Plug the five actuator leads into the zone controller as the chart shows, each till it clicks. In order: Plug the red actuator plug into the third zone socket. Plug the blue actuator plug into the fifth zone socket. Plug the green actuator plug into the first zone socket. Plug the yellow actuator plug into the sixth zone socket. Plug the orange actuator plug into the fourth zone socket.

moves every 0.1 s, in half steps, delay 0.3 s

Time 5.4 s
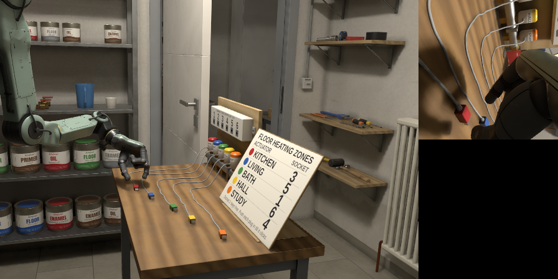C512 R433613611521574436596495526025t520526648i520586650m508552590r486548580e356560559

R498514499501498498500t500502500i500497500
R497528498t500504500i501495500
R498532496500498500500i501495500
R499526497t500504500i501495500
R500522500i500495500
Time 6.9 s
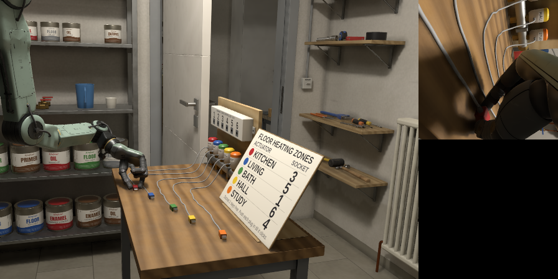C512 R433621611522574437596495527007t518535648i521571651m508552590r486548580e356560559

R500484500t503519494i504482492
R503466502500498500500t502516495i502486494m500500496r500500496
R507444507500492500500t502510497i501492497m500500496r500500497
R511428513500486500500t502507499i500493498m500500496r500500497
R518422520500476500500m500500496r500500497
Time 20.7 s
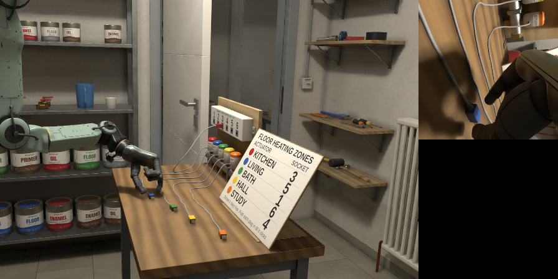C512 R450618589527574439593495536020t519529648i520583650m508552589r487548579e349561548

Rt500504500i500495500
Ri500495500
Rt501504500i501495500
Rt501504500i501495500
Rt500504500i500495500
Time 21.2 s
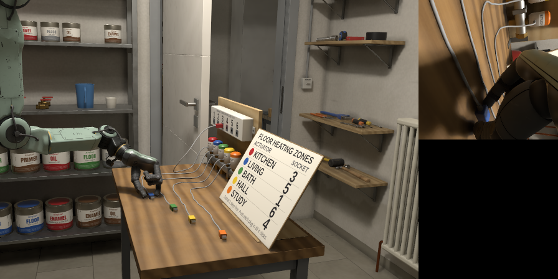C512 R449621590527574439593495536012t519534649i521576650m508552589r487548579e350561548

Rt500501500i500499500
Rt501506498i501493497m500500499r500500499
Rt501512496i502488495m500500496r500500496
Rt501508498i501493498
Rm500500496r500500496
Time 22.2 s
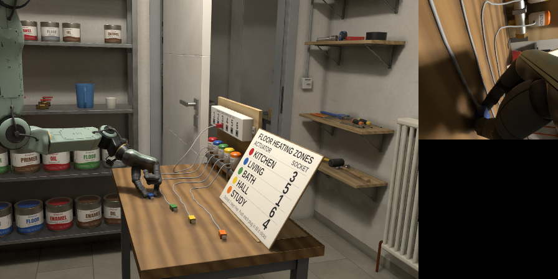C512 R450621590527574439593495536005t519538648i521570650m508553584r487548574e350561548

R513422517500474500500i501492497r500501497
R518424520500466500500t501509498i501490497m500501497
R523430524500464500500t502512497i502489496m500501498r500501498
R525438525500464500500t502514496i502488496r500502499
R525446525501462498500t502515496i502486495
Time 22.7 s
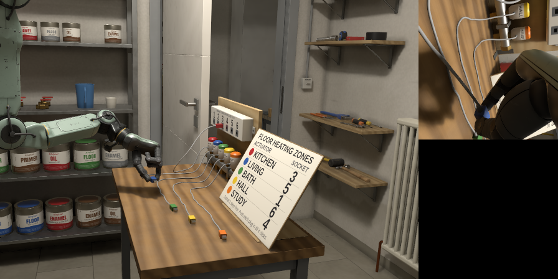C512 R452605592535574443588495547005t519538648i521570650m509553578r487550569e347560546

R525450525501462498500t502517495i503484494
R527452526500462500500
R528456527500462500500
R531458526500464500500
R533460527500464500500
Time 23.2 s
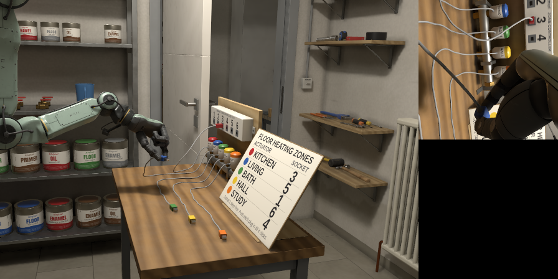C512 R459588600553574459566495575005t519538648i522569650m509554576r486552568e345560546

R533462527500462500500
R534464528500462500500
R539464528500462500500
R541466529500462500500
R545468530502462501500
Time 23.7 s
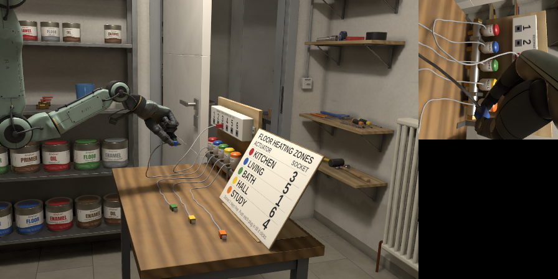C512 R468576608564574479536495593005t519538648i522569650m509554576r486552568e353561552

R548470532502464501500
R553472532500464500500
R556474534500464500500
R561478535500466500500
R562484533500470500500
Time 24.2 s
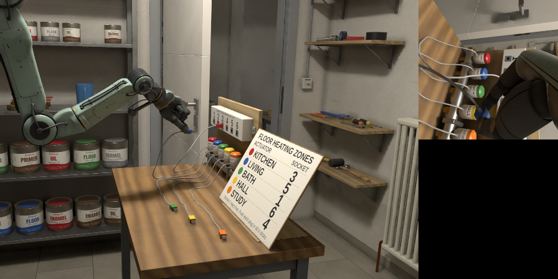C512 R480567618567574503501495600005t519538648i522569650m509554576r486552568e372559559

R559490529502480501500
R554496523502490501500
R542500519
R530502512t504517495i502485495
R516502505
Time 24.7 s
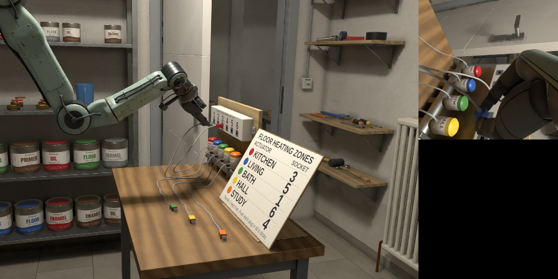C512 R496562628564574522472495596005t519538648i522569650m509554576r486552568e396550564

Rt503514496i501487496
Rt502508498i500492497r500500499
Rt502506498i501494498
Ri501494498
Rt501507498
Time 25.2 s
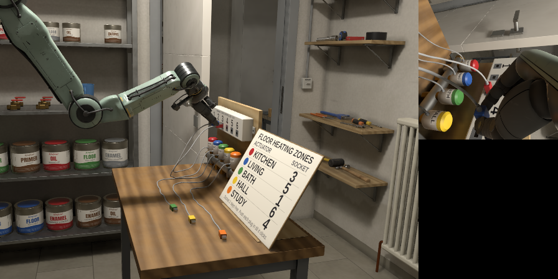C512 R504562631563574524471495595005t520538648i522570650m509554576r486552568e402547566

hold
hold
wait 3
R510508504499498502500
R519518507499496502500
R522522506499496502500
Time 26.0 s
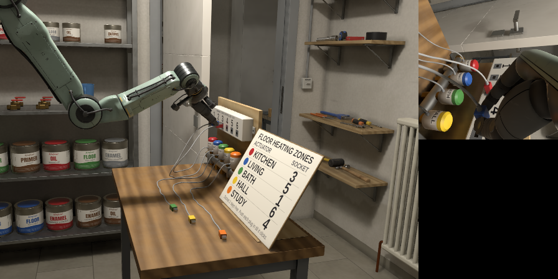C512 R503562631563574523471495595006t520538648i522570650m509554576r487552567e402547566

R520522505499496502500
R520520505
R517518506499498502500
R516510505t500508498i501492497r500500501
R516504505500498500500
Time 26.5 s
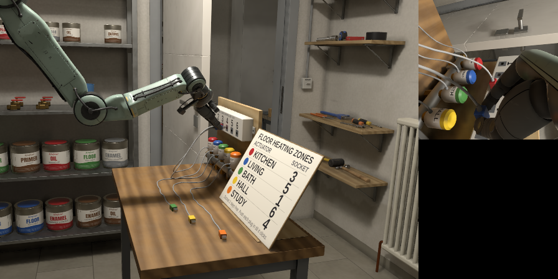C512 R508567632561575525468495595006t520538648i522570650m509554576r487552567e406544567

R516500505t500507498i501493498
R512498503
R510500504500498500500
R510500504
R511500502500496500500
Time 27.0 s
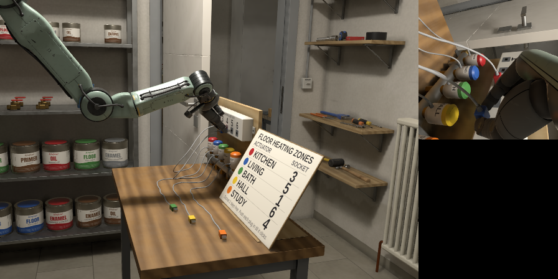C512 R513570634560575525466495594005t520538648i521570650m509554576r486552568e411541568

R510500504500494500500
R508500502t500508498i501491497
Rt500510498i502490497
Rt499512497i502488496
Rt499514496i502486495
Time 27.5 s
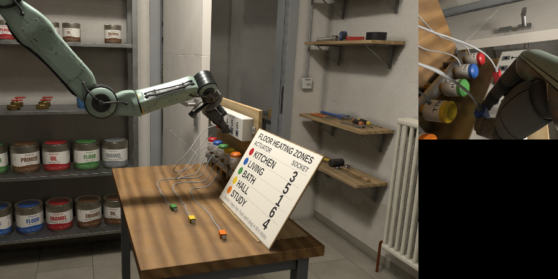C512 R515570634559576527463495593005t520538648i521570650m509554576r486552568e414538569

Rt499515495i502485494
Rt501520493i504480492
R507500504500498500500t502532487i506469485m500500501
R511500505t503536484i507465482
R513502506500496500500
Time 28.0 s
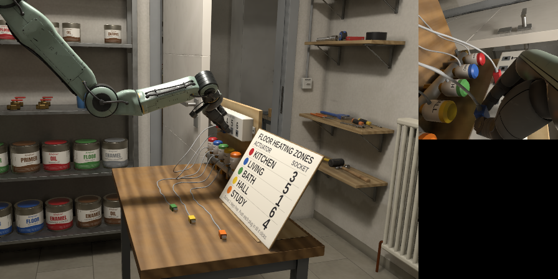C512 R515570634559576528463495593005t520538648i522570650m509554576r486552568e414538569

R513504506500494500500i507464482m500500499
R517502506
R519504507501496498500
R521504508501496498500
R519504507500496500500
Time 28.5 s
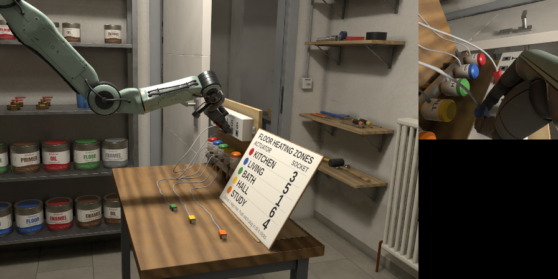C512 R516570634558576529460495592003t521540647i522569649m509554577r486552568e417536569

R519504507t502535485
hold
hold
R516506508501502498500
R509502505501508498500
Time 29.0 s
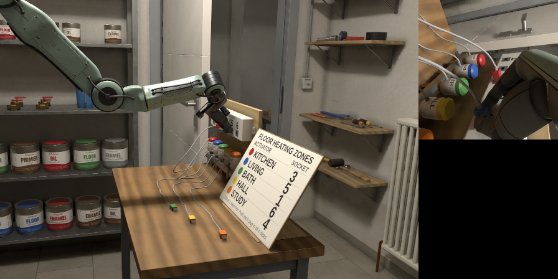C512 R517570635557576531457495590003t522540647i521570650m509554576r486552568e420534569

R502500504501514498500
R498500503501514498500
R495498501500510500500
R496498500500504500500t504536484
Rt504533486i506468484
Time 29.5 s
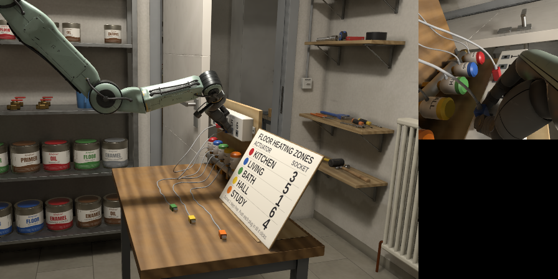C512 R517570635559576528462495593003t521540647i521570650m509554576r486552568e417536569

Rt504532487i506469485r500500499
Rt504533486i506468484
Rt506537484i507465482
Rt503526490i504474488
R497498501t501508498i501492498
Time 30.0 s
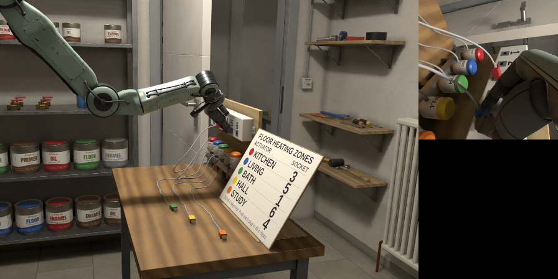C512 R517570635560576526466495594003t520539648i522570650m509554576r486552567e415538569

Rt500499500i499500500
R497500501i497501500
Rt500500499
Rt500500499i500501499
Rt500498499i499503499
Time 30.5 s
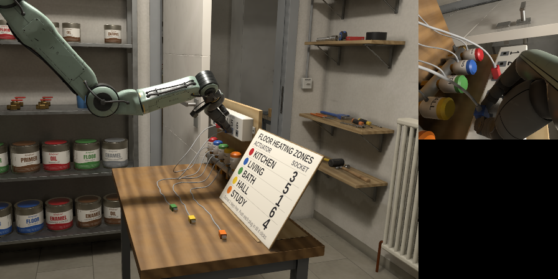C512 R517570635560576526466495594006t520537648i522571650m509554576r487552567e415538569

Rt500495500i499508499m500500502r500498504
Rt500495501i499507500m500499509r500498506
R497496498i499505500m500500507r500499506
R484486492t500495501i499506501m500497506r500499507
R469476481500502500500t500494501i499507501m499498505r500499506
R452470464500508500500t500496500i499505500m499500506r500499505
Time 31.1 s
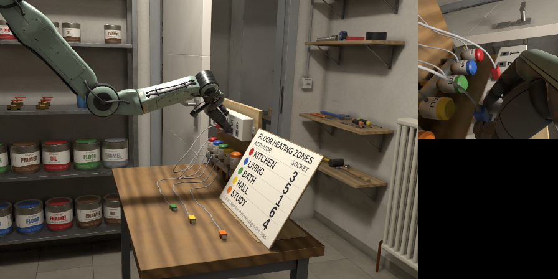C512 R517569635560576526466495594014t520532648i521578649m509553579r487550570e415538569

R442470448500514500500t500498500
R439478439500522500500m500501502
R440488433500530500500r500500501
R444500431500536500500
R447506433500538500500
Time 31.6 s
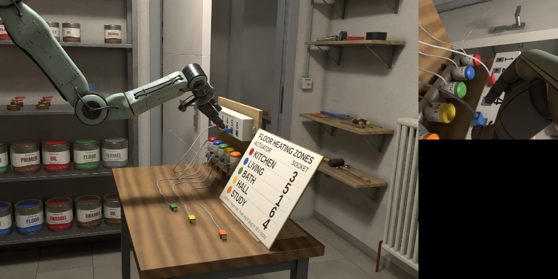C512 R507563627562575522472495596024t520526649i520586650m508552589r487549579e405545566

R452510436498538499500
R457514436498538499500
R460520438498538499500
R463522442497540501500
R464526443500540500500
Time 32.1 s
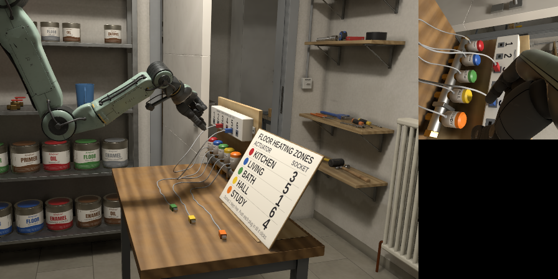C512 R492563608566575502504495600024t519526649i520586650m508552589r487549580e382556559

R466530444498538499500
R469534443498538499500
R472534446498538499500
R473540448498538499500
R475546449498538499500
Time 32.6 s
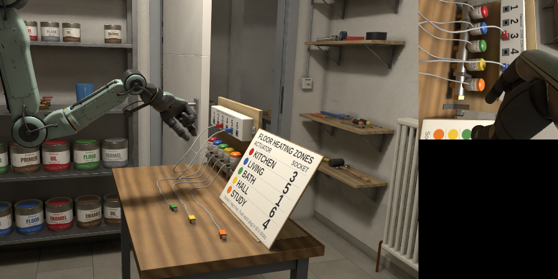C512 R482569591562575478539495592024t520526649i520586650m508552589r487549580e362560554

R476552450498538499500
R480558452498538499500
R483570455498538499500
R488578458498538499500
R494580468498534499500
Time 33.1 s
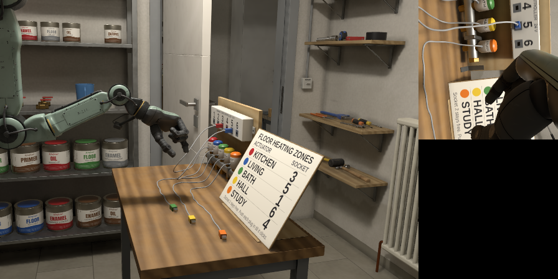C512 R474580575551575457569495572024t520526649i520586650m508552589r487549580e348561550

R497580477498528499500
R502574485500520500500
R504562493500512500500
R504548498499506502500
R503536499
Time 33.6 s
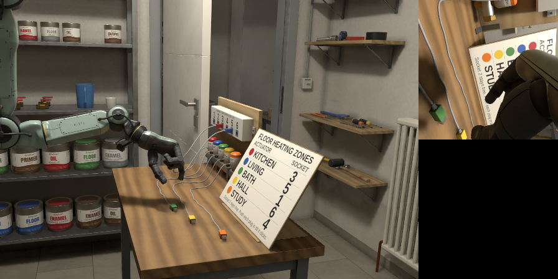C512 R470601564534574442589495546024t520526649i520586650m508552589r487549580e345560549

R502520501500500500500
R500506500
hold
hold
R500514500t500504500i500497500
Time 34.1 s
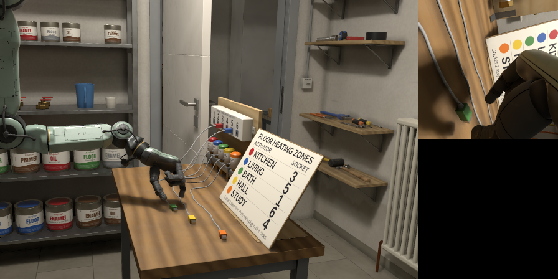C512 R471613563530574440591495541024t520526649i520586650m508552589r487549580e348561550

R502530501t500505500i500496500
R502532501t500505500i500496500
R500528500501498498500t500504500i501496500
R500522500t500504500i501496500
R500516500t500504500i501496500
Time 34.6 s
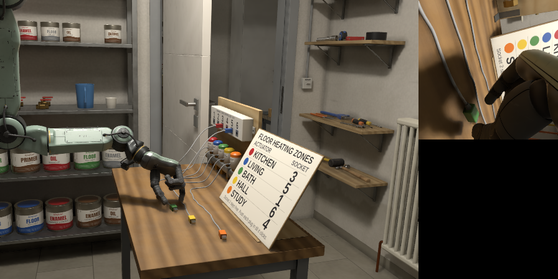C512 R471617563530574440591495541019t520530649i520584650m508552589r487549580e348561550

Rt500504500i500496500
R500502500t500504500i500496500
Rt501504500i500496500
Rt501505500i500496500
Rt501505500i500496500
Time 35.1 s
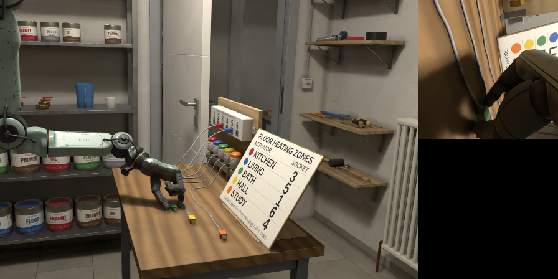C512 R471621564532574441591495541011t519535649i521578650m508552589r487549580e349561550

Rt501505500i500496500
Rt501503499i500498499
Rt502509497i502492497m500500498r500500498
R500498500t502511497i502490497m500500496r500500496
R499482502t502508498i501493498
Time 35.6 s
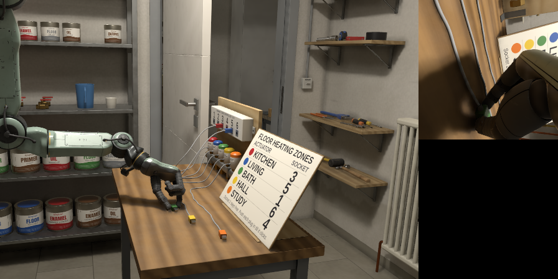C512 R471621564531574441591495541005t519539649i521574650m508552589r487549580e349561550

R500464507t501507498m500500496r500500496
R498446522m500500496r500500497
R496432537500496500500m500500496r500500497
R496424556500484500500t501508498i501493498m500500496r500501497
R494426571499476502500t501510497i501491497m500500496r500501497
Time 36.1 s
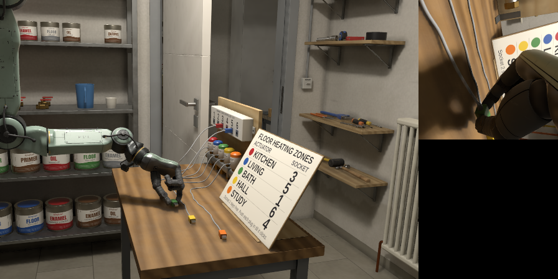C512 R471616565532574441591494542003t519540649i521573650m508552584r487549575e348561550

R492430582499470502500t501512497i501489497m500500496r500501497
R493436587500466500500t502513496i502487496r500501497
R496444587502464501500t502515495i502486495m500501498
R494450586502462501500t503517495i503484495r500501498
R496454584502462501500m500501499r500501499
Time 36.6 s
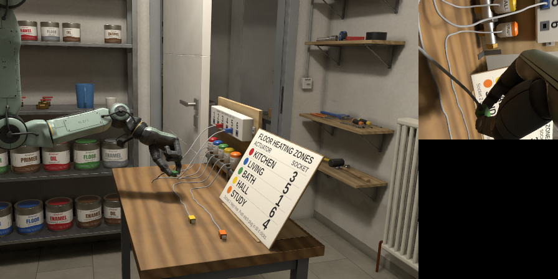C512 R470596583543574448581495559003t519541648i521573650m508552578r487550570e349561550

R497458582502462501500t502516495
R499460582502460501500
R499462582502460501500
R502466581502462501500
R502468581502462501500
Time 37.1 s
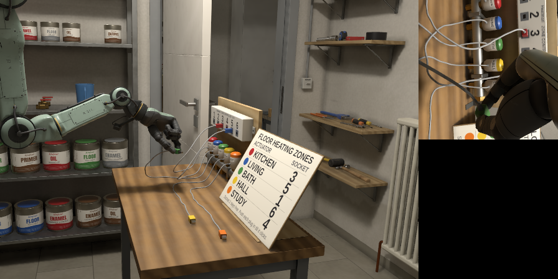C512 R469583607558574466555495583003t519541648i522572650m508554576r487551568e353561552

R504468582502462501500
R504470585502462501500
R508470587502462501500
R510470588502462501500
R513470594502462501500
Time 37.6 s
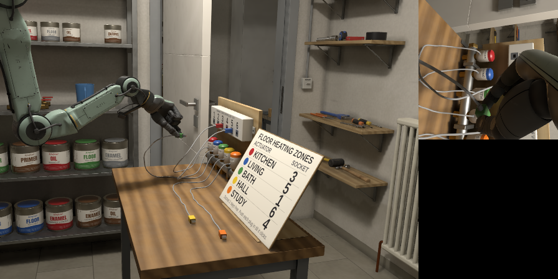C512 R470574630566575488523495597003t519541648i522572650m508554576r487551568e363560559

R515472598502462501500
R521474600502464501500
R527476598502466501500
R532480590502472501500
R535486577502480501500t504516495i502484494
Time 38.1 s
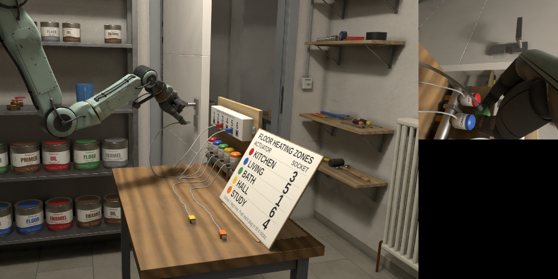C512 R473566657565575512488495599003t519541648i522572650m508554576r487551568e378556571

R537492562
R536498548
R534502533
R531504519
R519502507
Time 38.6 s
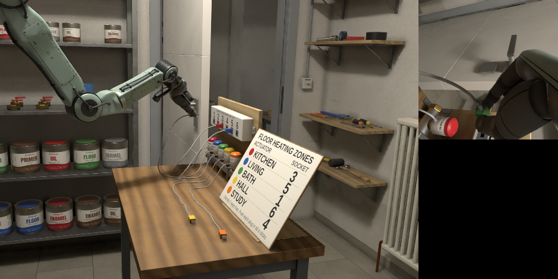C512 R482562679562575523470495595003t519541648i522572650m508554576r487551568e395545585

Rt502514496i501487496
Rt502512496i501489496
Rt502506498i501494498m500501499r500501499
hold
hold
